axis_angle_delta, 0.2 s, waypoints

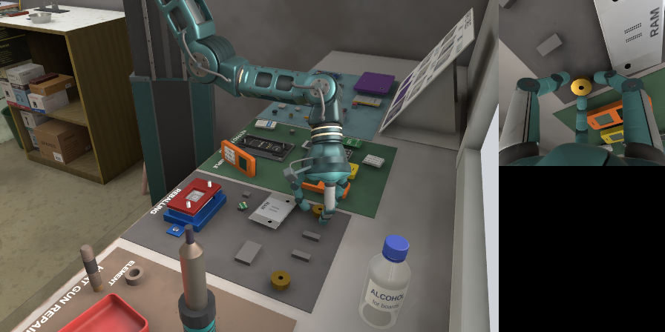R 350 389 18, 0 0 -100, -100 -8 0, 45, tips 0 -31 152, 27 15 153, -27 15 153. Base. Camera 982 251 518, -85 -2 -53, -2 100 0

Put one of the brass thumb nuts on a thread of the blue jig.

position: 0.0 0.0 0.0; rotation: -0.57 0.82 0.05 0.9; gripper: 3.9; thumb: 0.0 0.5 0.0; index: -0.5 -0.3 0.0; middle: 0.5 -0.3 0.0
base: 0.0 0.0 0.0
